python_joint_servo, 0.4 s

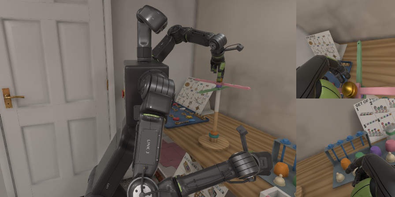R joints -17 29 23 120 81 -57 23, 397 -255 971, 19 85 -49, 98 -19 4, 47, tips 15 4 125, 16 89 126, 6 43 74, -10 40 66, -21 39 60. L joints 136 25 -117 104 98 -99 123, 460 158 1200, 1 0 -100, -54 -84 0, 38, tips 15 -20 124, 24 -74 125, 6 -73 125, -10 -41 66, -21 -39 59. Torso joints 475. Base. Camera -79 -857 1383, 13 95 -27, 99 -14 0
right.servo_j([-0.303, 0.510, 0.401, 2.100, 1.413, -0.997, 0.403])
right.gripper.move(0.047)
right.move_thumb(0.015, 0.004, 0.125)
right.move_index(0.016, 0.089, 0.126)
right.move_middle(0.006, 0.043, 0.074)
right.move_ring(-0.010, 0.040, 0.066)
right.move_little(-0.021, 0.039, 0.060)
left.servo_j([2.378, 0.430, -2.036, 1.811, 1.717, -1.727, 2.145])
left.gripper.move(0.038)
left.move_thumb(0.015, -0.020, 0.124)
left.move_index(0.024, -0.074, 0.125)
left.move_middle(0.006, -0.073, 0.125)
left.move_ring(-0.010, -0.041, 0.066)
left.move_little(-0.021, -0.039, 0.059)
torso.move(0.475)
base.move(0.000, 0.000, 0.000)

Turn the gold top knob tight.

right.servo_j([-0.302, 0.510, 0.400, 2.098, 1.413, -0.998, 0.403])
right.move_thumb(0.016, 0.004, 0.125)
right.move_index(0.015, 0.089, 0.126)
right.move_ring(-0.010, 0.040, 0.065)
left.servo_j([2.377, 0.429, -2.035, 1.809, 1.717, -1.726, 2.141])
left.gripper.move(0.017)
left.move_thumb(0.016, -0.038, 0.120)
left.move_index(0.023, -0.064, 0.123)
left.move_middle(0.006, -0.064, 0.123)
left.move_ring(-0.010, -0.041, 0.064)
left.move_little(-0.021, -0.040, 0.058)
